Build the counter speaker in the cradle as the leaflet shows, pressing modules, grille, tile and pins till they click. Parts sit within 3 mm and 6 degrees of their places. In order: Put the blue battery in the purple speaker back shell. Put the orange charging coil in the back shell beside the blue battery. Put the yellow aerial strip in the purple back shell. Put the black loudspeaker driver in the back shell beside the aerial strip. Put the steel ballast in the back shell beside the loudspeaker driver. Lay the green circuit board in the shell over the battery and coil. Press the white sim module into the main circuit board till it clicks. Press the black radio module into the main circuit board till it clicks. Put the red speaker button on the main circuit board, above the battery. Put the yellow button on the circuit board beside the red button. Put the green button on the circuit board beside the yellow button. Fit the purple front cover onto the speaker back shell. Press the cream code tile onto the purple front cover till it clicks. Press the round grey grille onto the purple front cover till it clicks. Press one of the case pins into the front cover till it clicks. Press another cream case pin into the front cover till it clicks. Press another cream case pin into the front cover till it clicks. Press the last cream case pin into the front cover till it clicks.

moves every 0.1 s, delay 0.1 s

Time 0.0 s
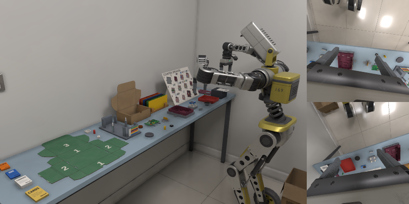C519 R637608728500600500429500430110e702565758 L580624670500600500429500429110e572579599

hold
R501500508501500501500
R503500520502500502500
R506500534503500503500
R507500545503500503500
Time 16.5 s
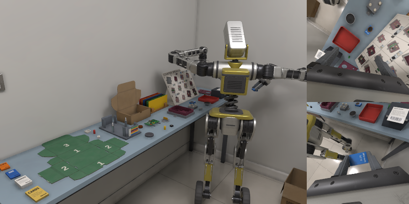C519 R713646763430571501503501600053e771601693 L607624795500600500403500525110e542579767

B500500490
L499500500 B498500497
B493500501
B484500502
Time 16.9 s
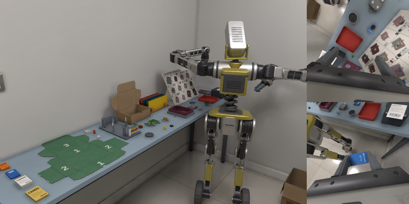C519 R714646761430571503505501600053e771601689 L609624796500600500404500528110e543579768

R499499499 B475500503
B466500504
B458500505
B452500505
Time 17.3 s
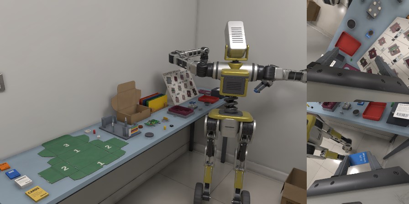C519 R709646748430571502504501600053e767601678 L604624782500600500404500527110e538579753

B446499506
B440499507
B436500508
B433500508
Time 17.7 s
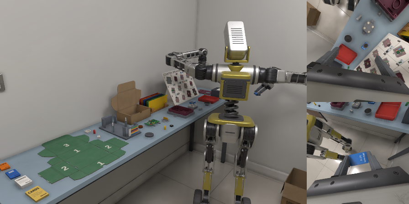C519 R701646725430571501502501600053e760601656 L595624756500600500403500525110e530579726

B431499508
B430499508
B431500508
B433500508
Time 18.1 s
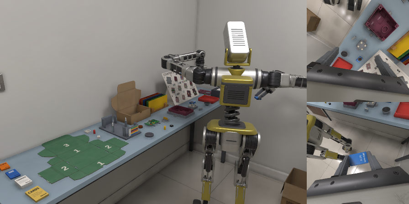C519 R693646700430571499500501600053e753601629 L586624729500600500403500523110e521579694

B435499508
B438499507
B443500507
B449500506
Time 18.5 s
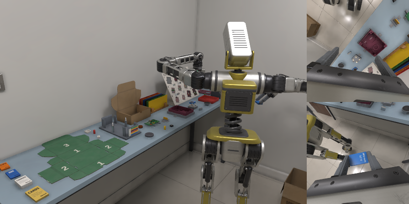C519 R685646675430571498498501600053e746601605 L578624701500600500402500520110e513579665

B456500505
B463500504
B471500504
B480500503
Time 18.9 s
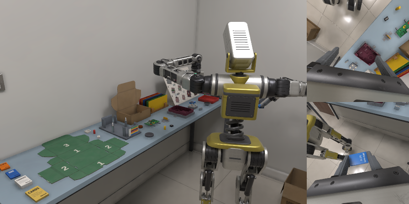C519 R680646658430571497496501600053e743601591 L572624682500600500402500519110e509579647

B489500501
B497500502
B503500508
B509500518
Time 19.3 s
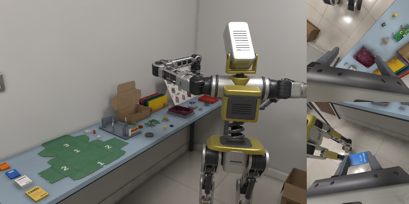C519 R678646655430571496495501600053e742601590 L570624678500600500402500518110e508579644

B513500528
L499500500 B518500539
R499500501 B522501548
B525502556
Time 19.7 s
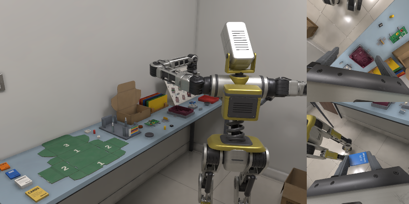C519 R671646667431571489486501599053e740601612 L562624680500600500400500508110e501579639

L499501501 B528502563
B531502570
B534502574
B535502577
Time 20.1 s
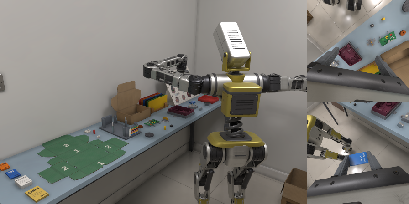C519 R652646689434571476466501594053e730601651 L542624680500600500401500489110e490579628

B536503579
L500500499 B536503580
R499500500 B535503578
B534502575
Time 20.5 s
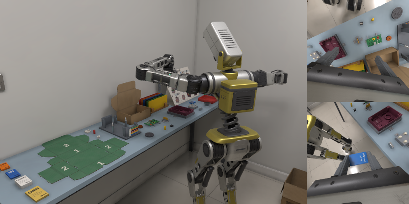C519 R624646711442571461445501583053e708601692 L519624676500600500406500465110e481579612

B532502571
B529502566
B526502559
B523501551
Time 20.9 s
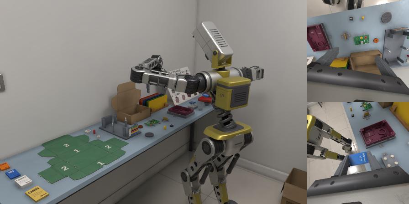C519 R595646723451571449428501570053e683601722 L500624667500600500416500446110e477579598

B520500542
R501500500500500501500 B515500533
B510500523
R501499500 L501499500 B505500512
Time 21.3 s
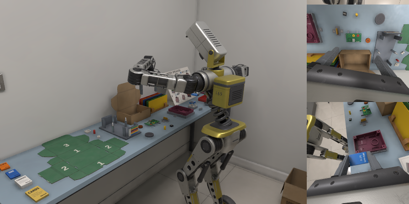C519 R577646728458571444420501560053e668601735 L490624660500600500423500436110e476579590

R502499500 L501499501
hold
hold
hold
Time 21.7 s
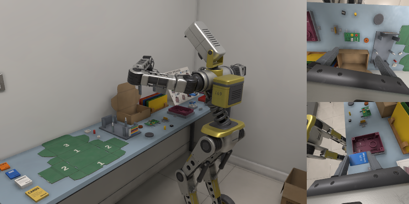C519 R577646728458571443420500560053e668601735 L489624660500600500423500436110e476579590

hold
R492505491 L495514496500488500478
R482510481500501500500 L490528492500476500460
R473514472 L487536490500466500460
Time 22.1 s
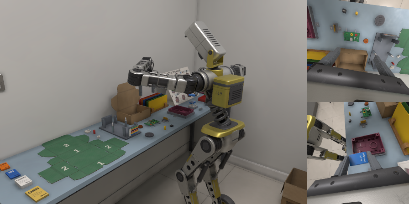C519 R573648724458571444420500560053e666602736 L487630659500600500436500423071e475582588

R468517467501502500500 L487537489500460500483
R468518465 L487537489500457500500
R470518468500502501500 L487537490500457500500
R478525476 L487540489500458500500e502509489
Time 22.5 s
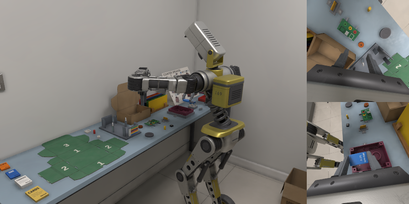C519 R558657709456571445422500562053e655607739 L481648653500600500501500400054e476588582

R486531485500501500500e484512502 L486544489500461500500
R494530494 L490549492500472500500
R498524499 L495553495500485500500
R500514500 L498547498500494501500
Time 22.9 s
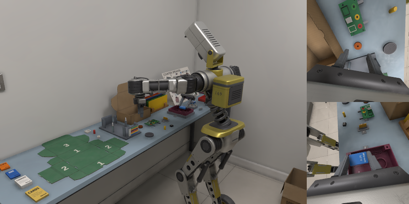C519 R556669706456571445422500563053e650612739 L477670650501600499536499407054e476593581

R500504500 L499535500
L500519500
L500506500
hold
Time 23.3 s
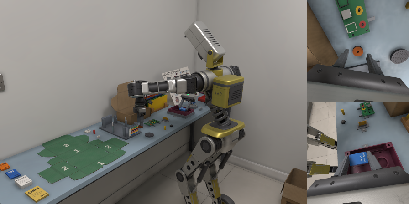C519 R556669706456571445422500563053e650613739 L477677650500600500536500407054e476596583

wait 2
R500508500 L500503500
R500516499 L501506501501500500500
R500518499 L501510501
R500515500 L500511500
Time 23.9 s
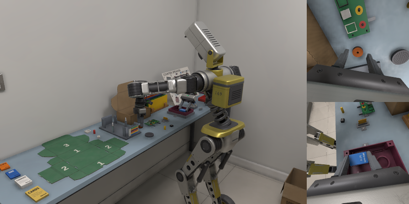C519 R556674706456571445422500563053e649615739 L477679651500600501536501407054e476597584

R500510500 L500510500
R500507500 L500506500
R500505500 L500503500
R500504500
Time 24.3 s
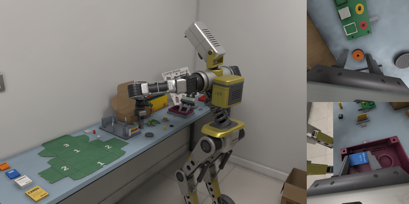C519 R556678706456571445422500563053e649617738 L477682651500600501536501407054e476598584

hold
hold
L500500500500500499460
L500500500500500499460
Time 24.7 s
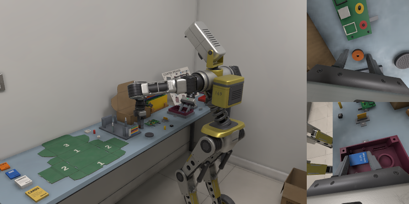C519 R556678706456571445422500563053e649617738 L478682651501600501536500407032e476598584

L500500500500500500463
hold
hold
hold
R499502500500499500510 L500488500
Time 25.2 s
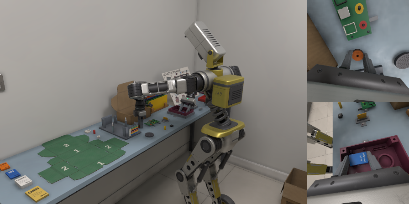C519 R556678706456571445422500563053e649617738 L478682651500600501536501407032e476598584

R499500501500499500506 L500474501
L505463505500499500500
R501498499 L513461509
R501487499 L526470519500498500500
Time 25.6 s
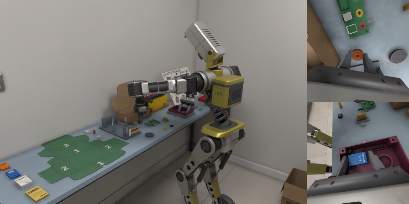C519 R555678706456571445422500562062e648617738 L479670652500600501537501407032e476594583

R501474499 L537483527500497500500e495493532
R502467503500501499500 L542492532499496500500
R506467507501501498504 L543497533500495499500
R516475516505500496500 L544499532500495499500
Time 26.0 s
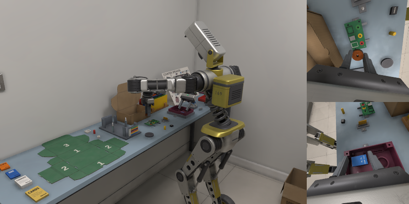C519 R556667707456572446422500563060e651611740 L495663664500600500541500409032e474593599

R526484526508499494503 L545498532500494500500
R532493532509500492500 L545497533501494500500e509499551
R534499534509500492504 L544497533501494500500
R534501534510500492500e519486495 L543498533500494500500
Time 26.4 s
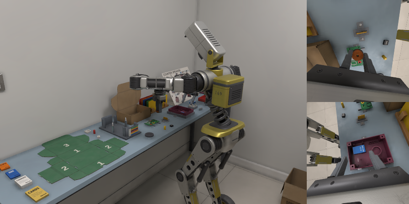C519 R567661718464581455422500563070e660604738 L514663678500600500549500413032e477593621

R534502535510500492500e517485495 L544498532500494499500
R534502535510500491500e514489495 L544498532501494499500
R535502534510500491500 L543498533501494500500
R534501534510500492500 L543497533500494500500
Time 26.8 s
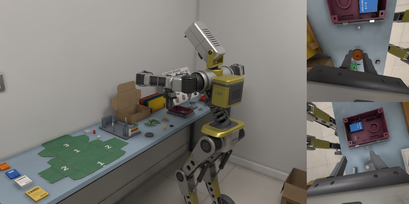C519 R582661733474591468422500563070e667599736 L533662692500600500557500418032e488594641

R534500535510500492503 L544497533500495500500
R534500535510499491500 L544498532501495500500
R534501535510500491500 L543500532501496500500
R534501534510500492500 L539507530501497499500
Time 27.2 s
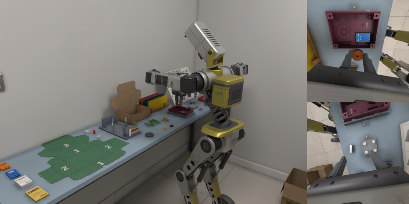C519 R599662751488598484422500562073e672597733 L554661709500600500564500423032e504596658

R534501534510500492500 L534516526501497499500
R532508532510500492500 L521522516501498500500
R528517529509500493500 L508522506
R518525518505500496500 L501515501
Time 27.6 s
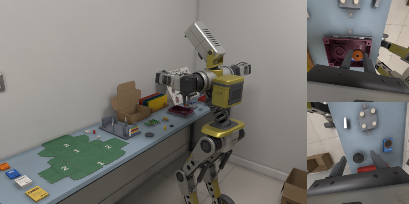C519 R613665765498600498422500562073e676597731 L564669716500600501566500425032e515601664

R507527507502500498500 L500505501500500500500
R502518501 L499500500
R500506500
R500500500
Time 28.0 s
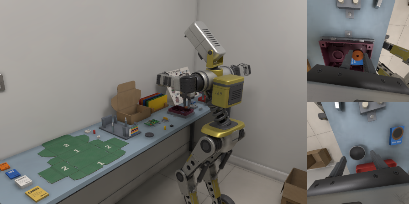C519 R615673767500600500422500562073e675599732 L564670716500600501566500425032e515602664

hold
L500502500
L499508500
L499515500
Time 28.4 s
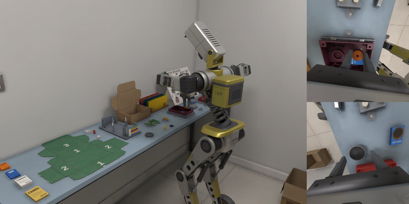C519 R615673767500600500422500562073e675599732 L564672716500600500566500425032e515602664

L500517500
L501514500
L500511499
L499508500
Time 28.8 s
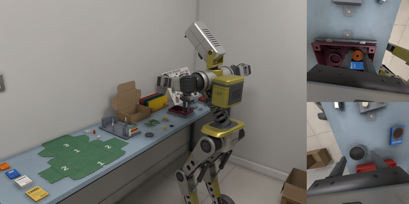C519 R615673767500600500422500562073e675599732 L564678716500600500566500425032e516606664

L500507500
L500506500
L500504500
hold
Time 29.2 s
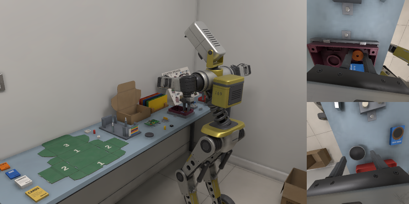C519 R615673767500600500422500562073e675599732 L564680716500600501566500425032e517607664

hold
L500502500499500500512
L500501500
hold
L500497500
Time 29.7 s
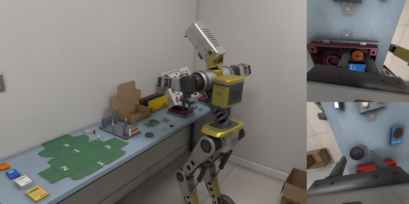C519 R615673767500600500422500562073e675599732 L564680716500600500566500425044e517607664

L500485500
L500473500
L498467498500502500500
L494468495500505500493
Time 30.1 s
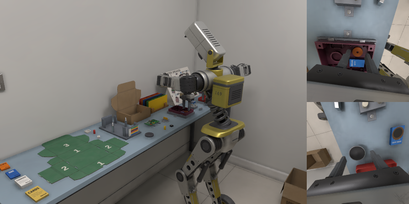C519 R615673767500600500422500562073e675599732 L564670716500600500565500424044e515602664

L482476485500514500500
L470485475500524500492
L462493469500534500500
L460497468500540500500
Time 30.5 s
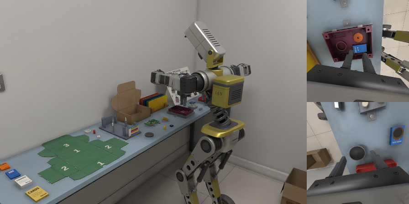C519 R615673767500600500422500562073e675599732 L552663706500600501537501407029e501596656

L461500468499543500500
L462500468499543500500
L461500467499543500500
L460501467500542500497
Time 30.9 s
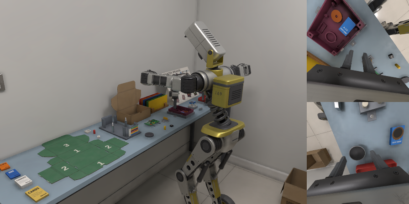C519 R615673767500600500422500562073e675599732 L536662692501600500473500404029e487594640

L462506469500536500500
L468512473499528501500
L480521483499517501500
L491527493500507500500
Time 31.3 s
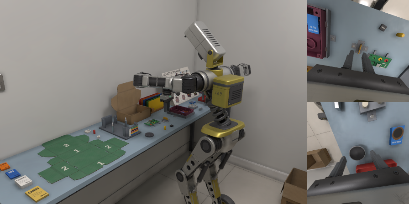C519 R615673767500600500422500562073e675599732 L522669680500600500435500424026e479595625

L498519499500502500500
hold
hold
hold
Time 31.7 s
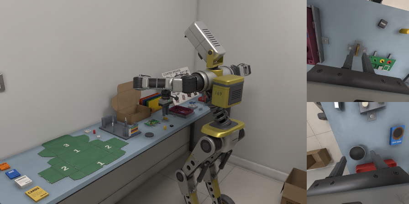C519 R615673767500600500422500562073e675599732 L522672680500600500435500424026e479598625

L500500500
hold
L501504501500499500500e501498503
L501508501500498500500
L501511501
L500513500500499500500
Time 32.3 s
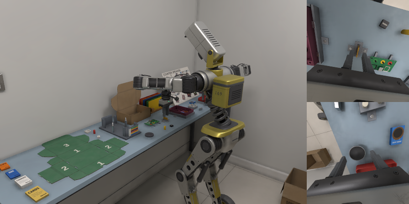C519 R615673767500600500422500562073e675599732 L522675681500600500436500423026e480598626

L500511500
L500507500
L500503500
L500501500
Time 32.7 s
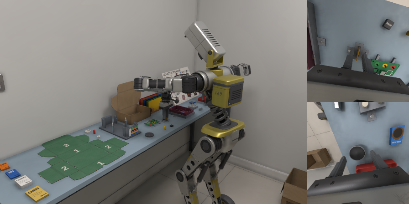C519 R615673767500600500422500562073e675599732 L522679681500600500437500423026e480600627

L500500500500500500475
hold
hold
hold
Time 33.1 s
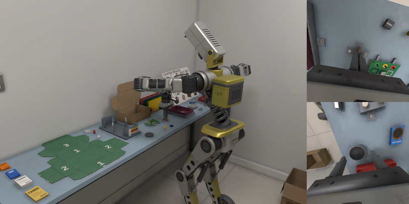C519 R615673767500600500422500562073e675599732 L522679681500600500437500423002e480600627

hold
hold
L500487500
L501474501
L504468507
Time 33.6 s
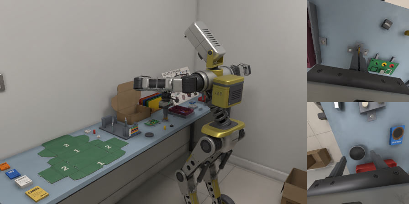C519 R615673767500600500422500562073e675599732 L522673681500600500437500423002e480597626

L508469516
L516479529
L523489541
L527494547500499500500
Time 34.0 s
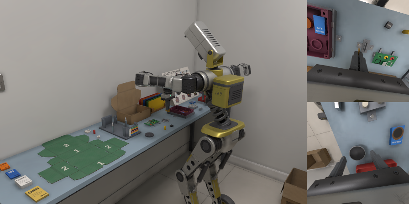C519 R615673767500600500422500562073e675599732 L530663695500600500437500423002e485594637

L527495547
L524498543
L520503536
L513513523501499500500
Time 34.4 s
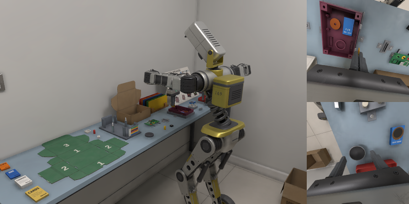C519 R615673767500600500422500562073e675599732 L539663711500600499437499422002e498595653

L505520510
L500515502
L500505500
hold
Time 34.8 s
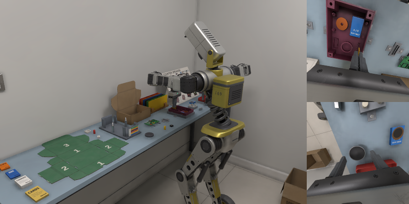C519 R615673767500600500422500562073e675599732 L540668714500600500438500422002e501599655

hold
R500504499 L500508499500501500500
R501508498 L501515499
R501511498 L501517500
R500512499 L500514500
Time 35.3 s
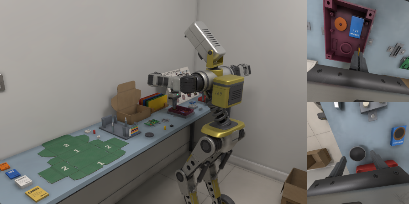C519 R615675766500600500422500562073e675599732 L541673714500600500437500422002e502601655

R500510500 L500510500
R500507500 L500508500
R500504500 L500506500
L499504500
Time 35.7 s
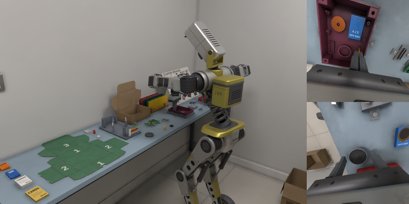C519 R615679766500600500422500562073e674600732 L541677714500600500437500422002e502603656

L499502500
hold
R500500500500500500460
R500500500500500500460
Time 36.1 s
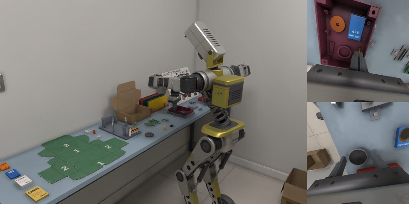C519 R615679766500600500422500562064e674600732 L541677714500600500437500422002e502604656

R500500500500500500460
R500500500500500500490
R500500500500500500490
R500500500500500500490
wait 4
R500487500 L500501501500500501511
R499474500 L501501502
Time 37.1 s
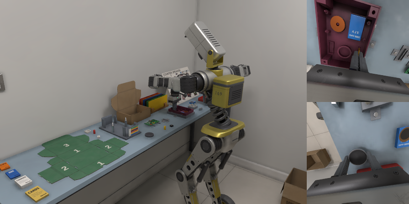C519 R615679766500600500422500562053e674600732 L541677714500600500437500422004e502604656

R494463497500499500500
R487460493500496500500e499489502 L500498500
R474470484500492500500 L500487500
R462484476500489500500 L500476499
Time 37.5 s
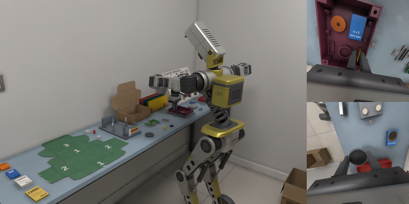C519 R609662762500600500418500557053e674596732 L541675714500600500437500422013e502602656

R456493472500486500500 L497471498
R454496472500484500500 L493471494500500500506
R454497472500482500500 L483477484
R455497472500481500500 L472486474499500499508
